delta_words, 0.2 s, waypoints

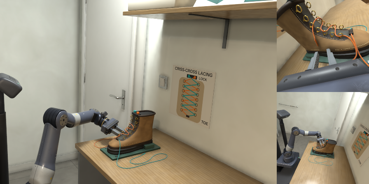R -56 572 1447, 85 34 -41, -48 18 -86, 28. Base. Camera 642, 1 21 98, 100 -6 0

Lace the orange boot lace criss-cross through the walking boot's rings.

R right 0 tipaway 0 open 2 B500500500
